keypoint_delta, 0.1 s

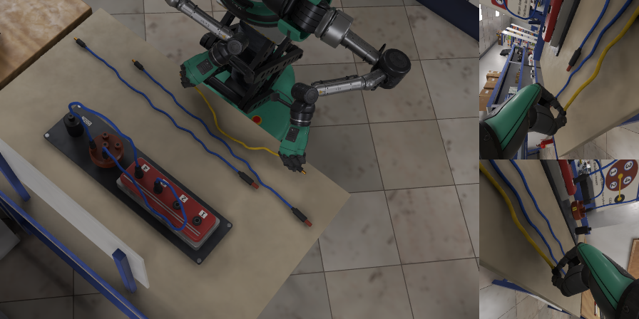R -10 1512 939, -39 85 34, -68 -2 -73, 3, tips 15 36 123, 16 61 124, 7 46 63, -10 43 56, -22 42 51. L 316 1508 664, 40 85 -34, 61 3 79, 2, tips 15 -35 124, 15 -59 126, 7 -44 63, -10 -41 56, -22 -42 51. Base. Camera 1559, 9 91 41, 100 -10 0

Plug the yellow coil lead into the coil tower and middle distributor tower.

R473474502520515478524515486t501508498i501491497m500500500r500500500l500500500 L484474492475515519482515525t502487495i503516494m500499499r499498499l500499499
